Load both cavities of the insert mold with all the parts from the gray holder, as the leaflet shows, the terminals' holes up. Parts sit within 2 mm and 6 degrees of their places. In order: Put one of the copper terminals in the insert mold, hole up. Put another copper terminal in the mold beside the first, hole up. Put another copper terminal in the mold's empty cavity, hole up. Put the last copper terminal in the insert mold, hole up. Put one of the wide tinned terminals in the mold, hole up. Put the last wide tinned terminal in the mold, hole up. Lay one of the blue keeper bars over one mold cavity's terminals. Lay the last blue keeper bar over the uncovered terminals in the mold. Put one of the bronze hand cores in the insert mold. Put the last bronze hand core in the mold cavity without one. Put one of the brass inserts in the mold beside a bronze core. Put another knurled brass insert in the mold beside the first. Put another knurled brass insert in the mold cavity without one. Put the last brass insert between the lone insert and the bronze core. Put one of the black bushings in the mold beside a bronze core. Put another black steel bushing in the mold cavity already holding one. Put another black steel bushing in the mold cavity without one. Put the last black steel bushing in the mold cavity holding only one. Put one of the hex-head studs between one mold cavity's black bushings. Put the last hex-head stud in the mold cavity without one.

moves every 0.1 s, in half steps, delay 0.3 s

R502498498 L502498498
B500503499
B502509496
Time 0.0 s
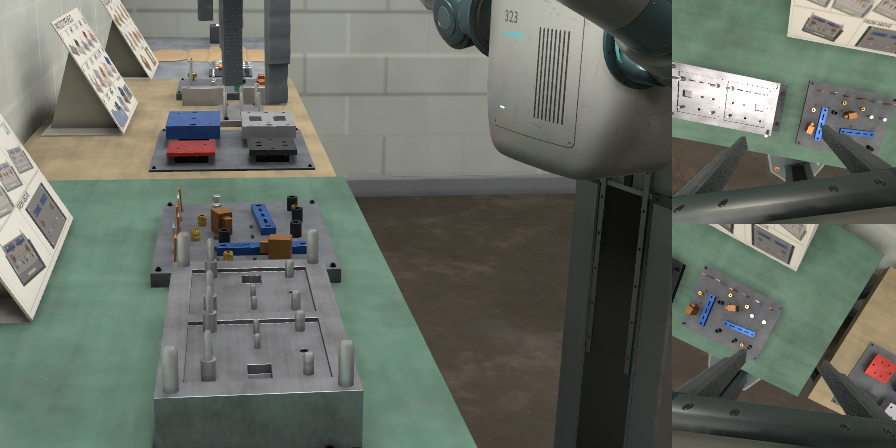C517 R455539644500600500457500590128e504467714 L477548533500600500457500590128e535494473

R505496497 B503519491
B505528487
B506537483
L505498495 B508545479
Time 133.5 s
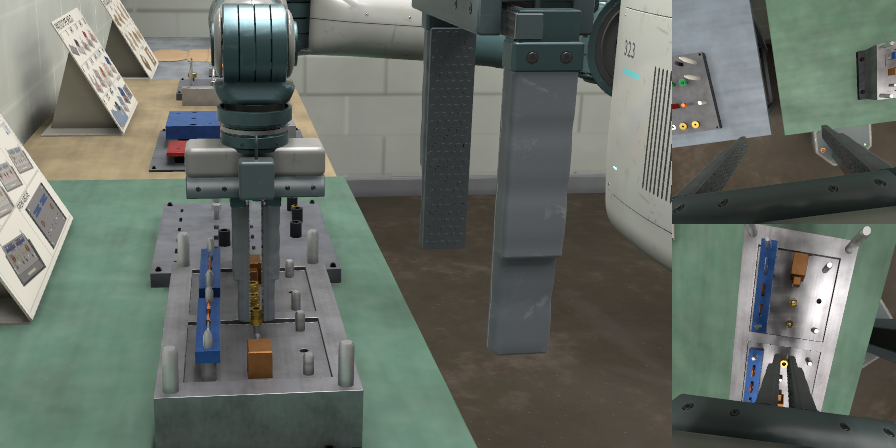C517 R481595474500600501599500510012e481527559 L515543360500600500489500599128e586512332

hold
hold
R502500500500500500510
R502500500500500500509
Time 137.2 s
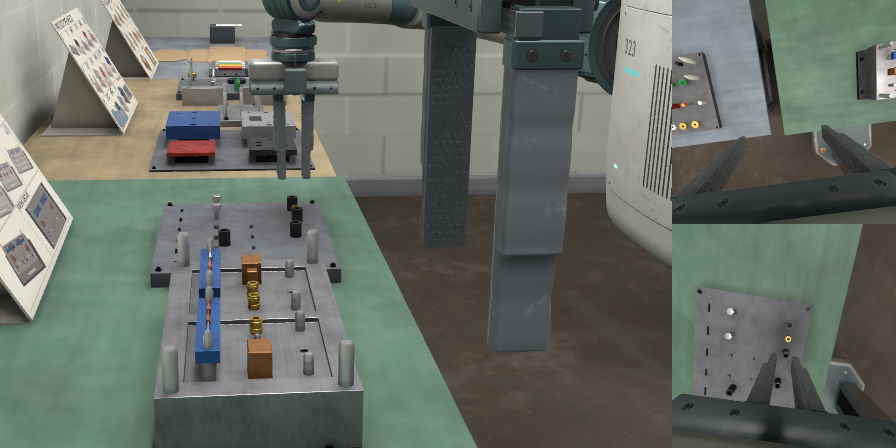C517 R487595611501600500599499511025e557531658 L515542360500600500489500599128e586512331

hold
hold
hold
hold
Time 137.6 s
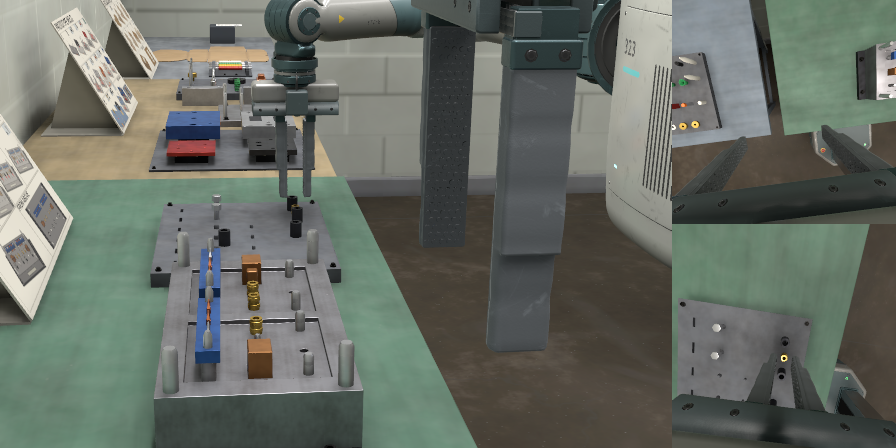C517 R487602615501600500599499511025e560532659 L515542360500600500489500599128e586512331

R500512498
R500524498
R500530498
R502528500
hold
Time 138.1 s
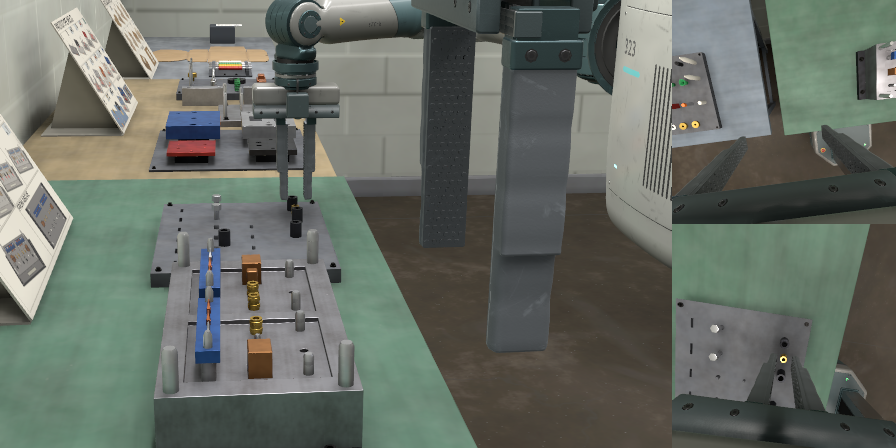C517 R487603615500600500599500510025e560532658 L515542360500600500489500599128e586512331

R502508500
hold
hold
R502498500500500500475
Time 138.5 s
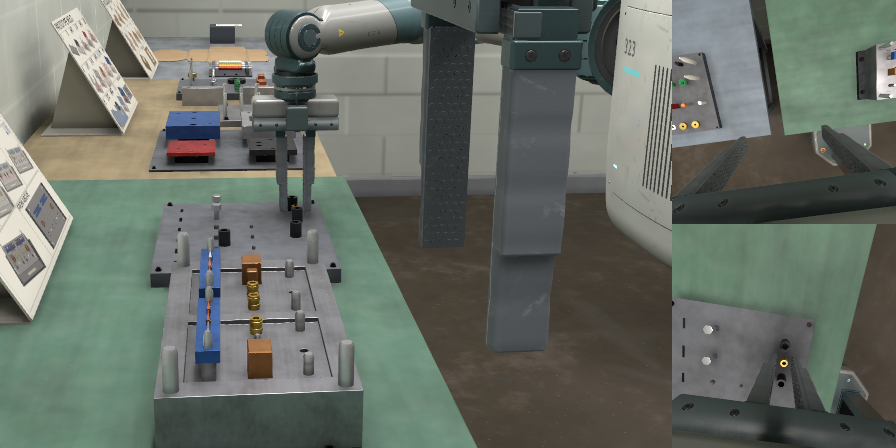C517 R487607615500600500599500510025e559533658 L515542360500600500489500599128e586512331

hold
hold
hold
hold
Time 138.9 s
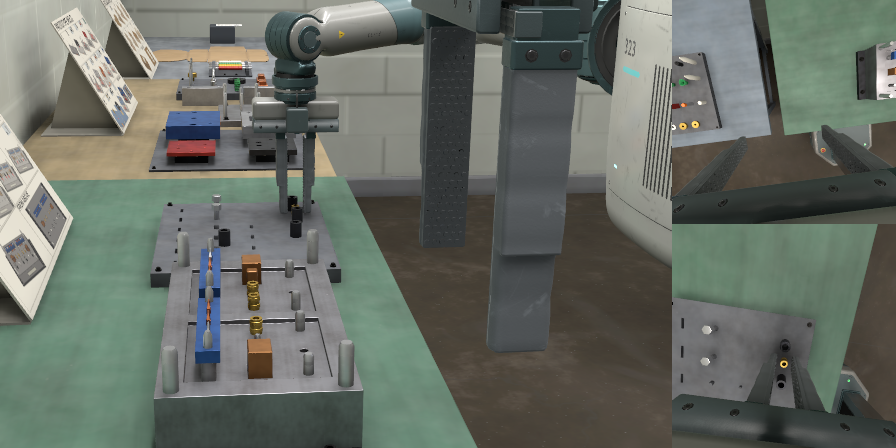C517 R487608615500600500599500510012e559533658 L515542360500600500489500599128e586512331

hold
R502484500
R500466498
R501436486
R501412467
R500408436
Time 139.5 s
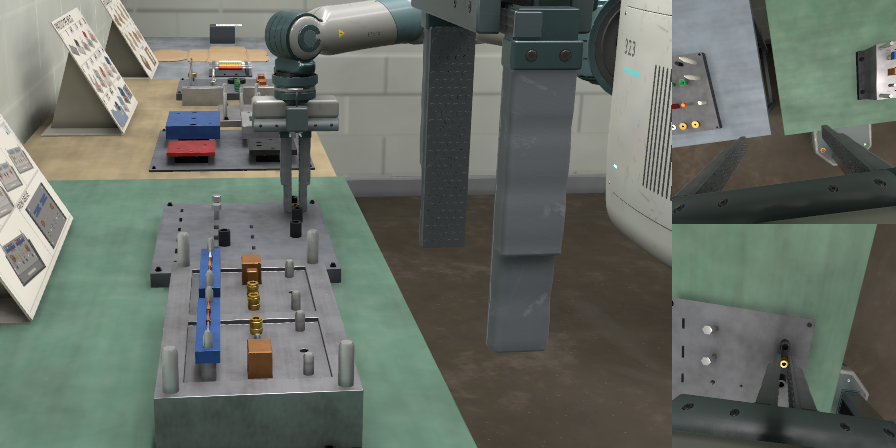C517 R487606615500600500599500510012e559533658 L515542360500600500489500599128e586512331

R499416407e437480479 Le496500501
R497436380
R496454366
R498474356
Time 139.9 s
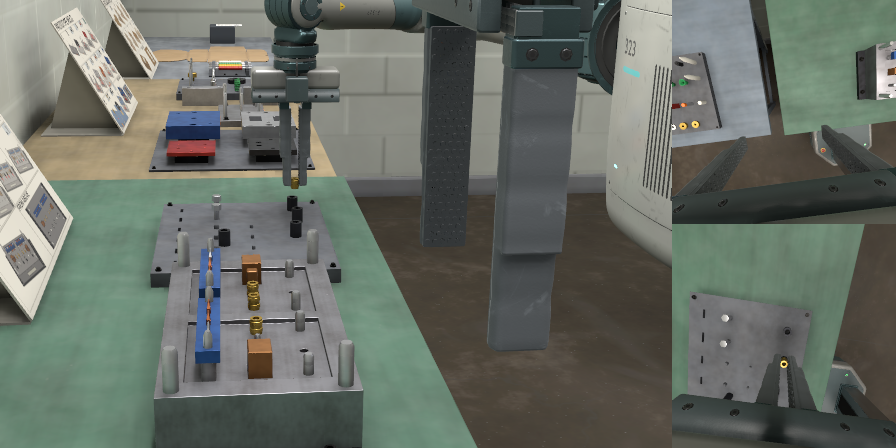C517 R486592607500600500599500510012e555531657 L515542360500600500489500599128e586512331

R499486354
R497494352e387486437
R497498352e385484427
R497498350
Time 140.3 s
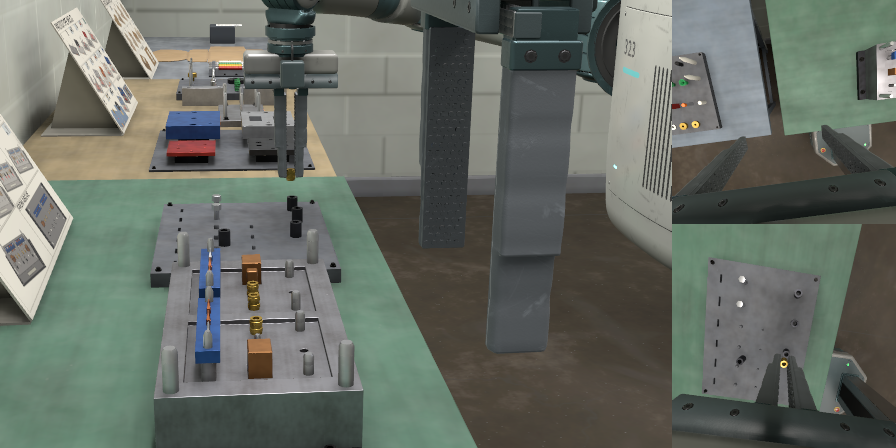C517 R485586584500600501599500510012e538528650 L515543360500600500489500599128e586512332

R497498352
R497498352
R497498352
R497498352
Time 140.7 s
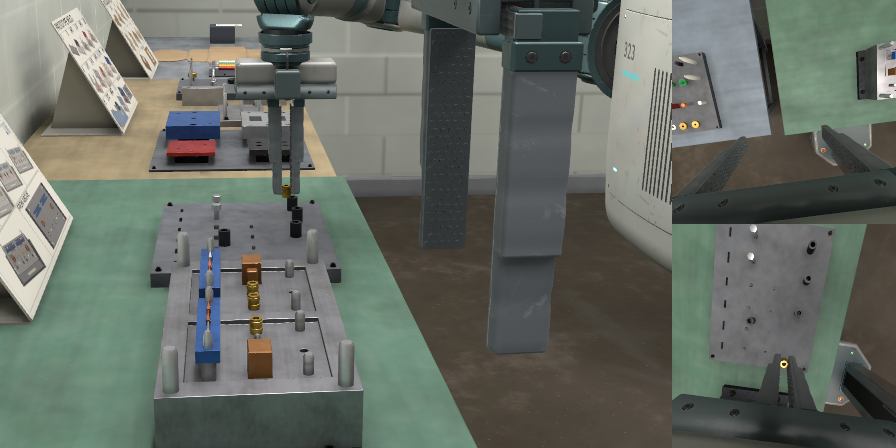C517 R485586560500600501599499510012e519526636 L515543360500600500489500599128e585513332

R497498352498500502500e404490373
R497500352e413490371
R497500352e420490365
R497500352e429494363
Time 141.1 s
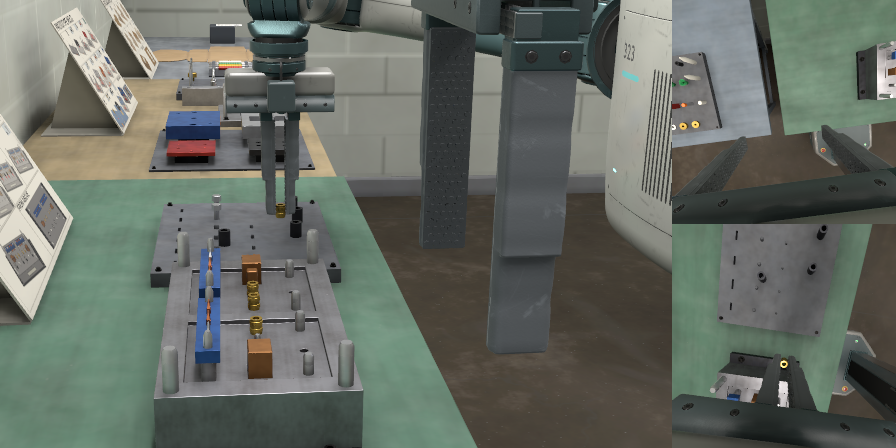C517 R484586535501600501599499510012e501524618 L515543360500600500489500599128e586513332

R497498352e438492359
R497498352
R497498354
R497498354
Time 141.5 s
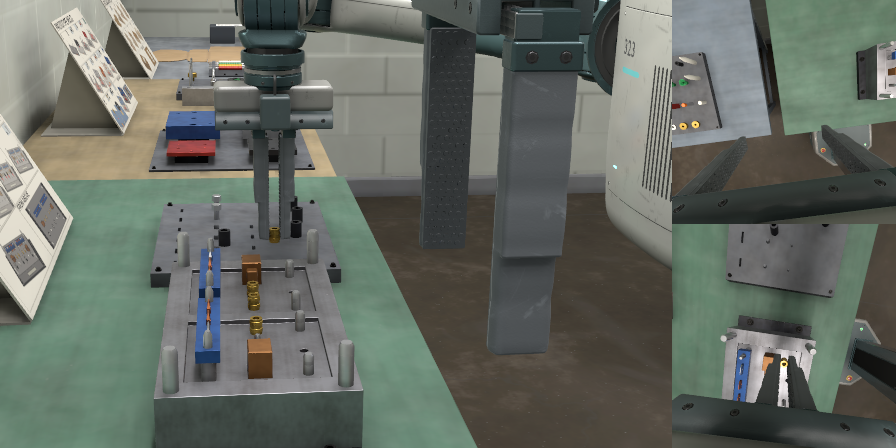C517 R483586511501600501599499510012e489522595 L515543360500600500489500599128e586512331

R497498354
R497498360
R496500372
R498508399
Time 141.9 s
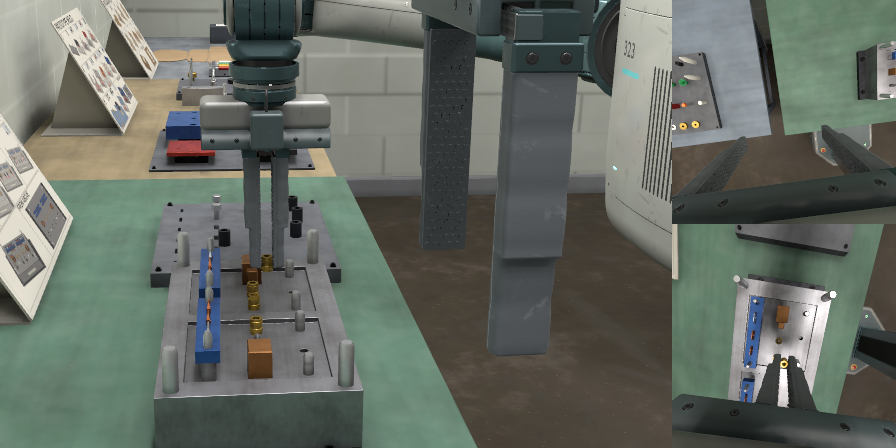C517 R482586486501600501599499510012e483522571 L515543360500600500489500599128e586513332

R499518426
R500524457
R501526480
R501518494
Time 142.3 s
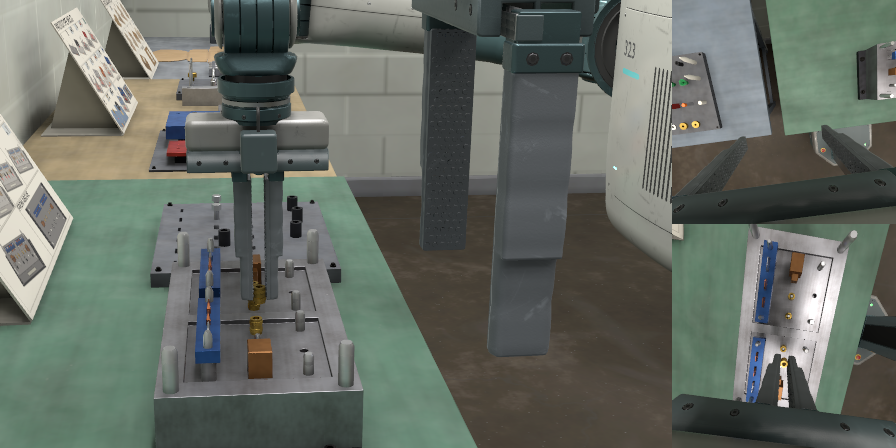C517 R482588468500600501599500510012e481523553 L515543360500600500489500599128e586513332

R502510500
hold
hold
hold
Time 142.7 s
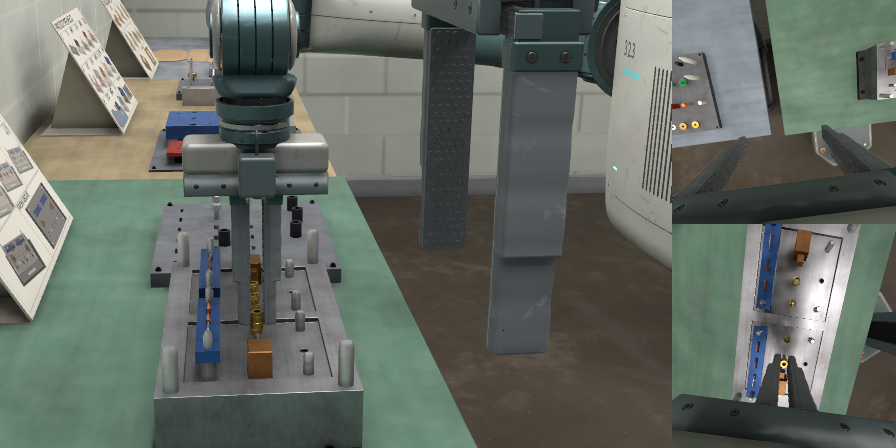C517 R481591465500600500599500510012e481525550 L515543360500600500489500599128e586512332

R502500502
R502502502
R502508502
R502512502
R502516502
R502516502
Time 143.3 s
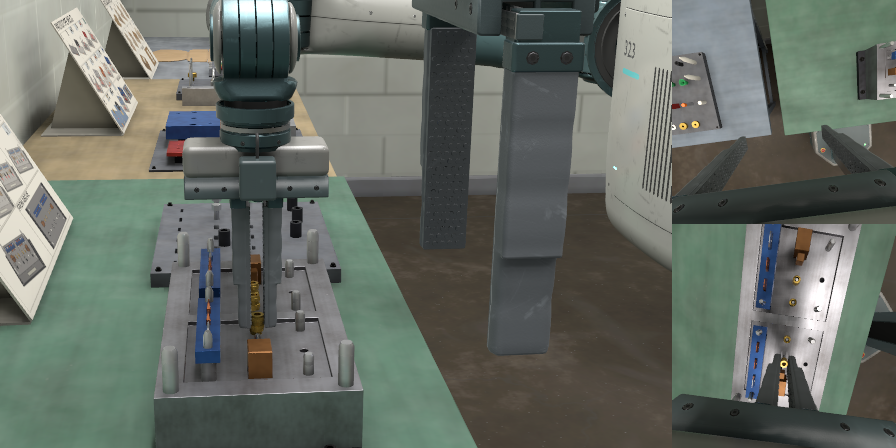C517 R481592465500600500599500510012e481525550 L515543360500600500489500599128e586513332

R502516502
R502516500
hold
hold
